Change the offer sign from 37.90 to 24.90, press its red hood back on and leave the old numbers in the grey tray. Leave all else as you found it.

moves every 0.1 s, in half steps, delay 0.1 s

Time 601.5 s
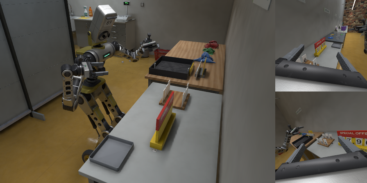C528 R453608517592507538537512408110e389672517 L528608616509507401404526493110e492654713

hold
R500494500 L500494500
R500482500e500482500 L500482500e500482500
R500466500e500466500 L500466500e500464500
R500454500e499454496 L500454500e503456500
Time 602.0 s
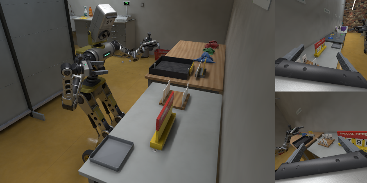C528 R453603517592507538537512408110e389668516 L528604616509507401404526493110e492650713

R500452500e499454493 L500454500e504456499
R500456500e500458497 L500456500e503458500
R500462500e501462502 L500460500e500460500
R500464500e501464504 L500464500e497464500
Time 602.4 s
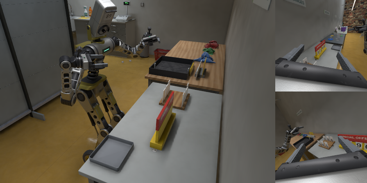C528 R453593517592507538537512408110e389658515 L528594616509507401404526493110e493640713

R500474500e500470513 L500476500e491470502
L500490500
hold
hold
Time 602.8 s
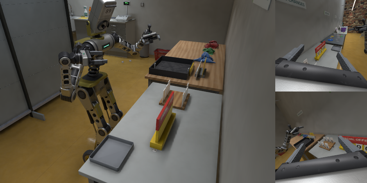C528 R453590517592507538537512408110e389654517 L528591616509507401404526493110e492636713

hold
hold
R500498500 B500500499
B500500494
B500500485
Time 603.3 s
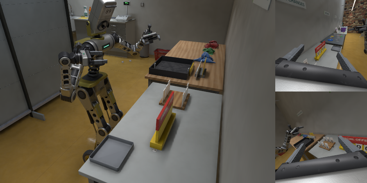C528 R452590517593507537536512408110e389654517 L528591615508507401404526494110e492636712

B500500475
R499500498 B500500465
L499500499 B500500456
B500500447
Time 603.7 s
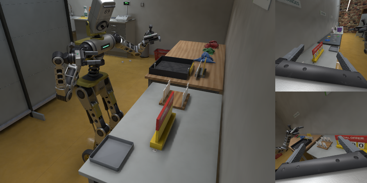C528 R441590513596507527526512404110e378654520 L527591603498507400404526504110e502636704

R499500501 B500500440
L500500497 B500500434
B500500430
R498500499 B500500426
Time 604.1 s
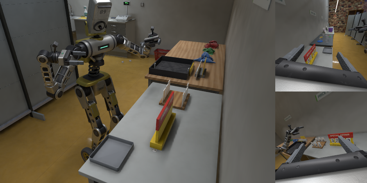C528 R419590510599507508507512401110e359654529 L521591581478507403406526523110e517636684

B500500423
B500500422
B500500422
B500500424
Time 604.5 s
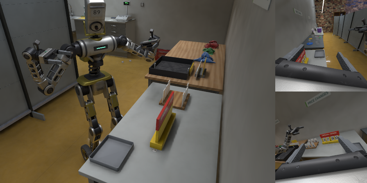C528 R392590512598507484483512402110e339654545 L508591556455507411415526545110e529636658

B500500427
B500500431
B500500436
B500500442
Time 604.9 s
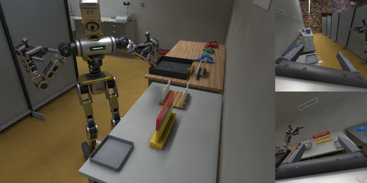C528 R372590518593507465464512407110e327654559 L494591539439507421425526560110e534636638

R502500500 B500500450
L502500502 B500500458
B500500467
B500500477
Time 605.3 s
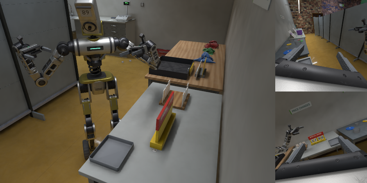C528 R357590526587507451450512414110e317654576 L481591528427507432435526572110e535636616

R502500498 B500500488
L502500500 B502500496
B509500500
B520500501
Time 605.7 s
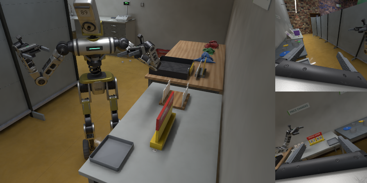C528 R355590527586507449448512415110e317654577 L479590526426507433437527573110e535636612

B532500500
L502502496 B542500500
B550500500
B557500500
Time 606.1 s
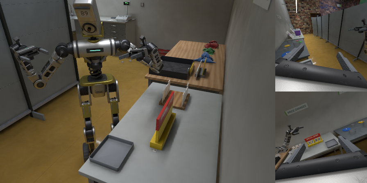C528 R360590509586507449448512415110e321654560 L484590509426507433437526573110e540636595

B561500500
B563500500
B563500500
B560500500
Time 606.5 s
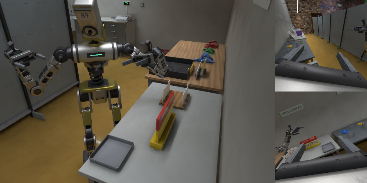C528 R366590485586507449448512415110e327654540 L490591485426507433437526573110e546636575

B556500501
B549500501
B540500500
B530500500
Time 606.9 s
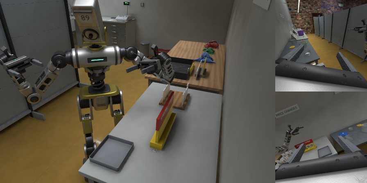C528 R373590462586507449448512415110e334654515 L497591461426507433437526573110e552636551

B519500500
B508500500
B501500505
B499500516
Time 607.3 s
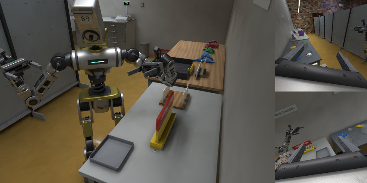C528 R375590455586507449449512415110e336654506 L499591455426507433437526573110e555636542

B500500529
R504500498 B500500541
L502500500 B501500551
B501500559
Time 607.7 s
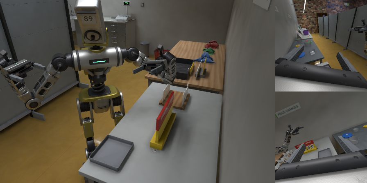C528 R387590449591507460459512409110e342654494 L510590464435507424428526564110e554636557

B500500566
B500500571
L500500502 B500500574
B500500574
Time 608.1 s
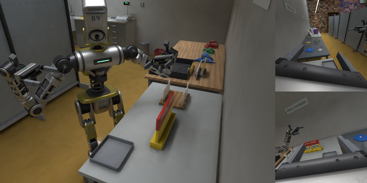C528 R409590441598507481480512403110e356654476 L526590482453507412416526547110e550636583

B500500573
R500500500 L499500502 B500500569
B500500563
B500500555
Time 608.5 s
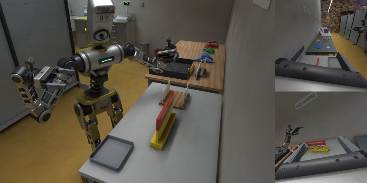C528 R433590438600507502501512401110e373654461 L538591504473507404408526528110e539636607

B500500546
B500500535
R498500499 L499500497 B500500523
B500500511
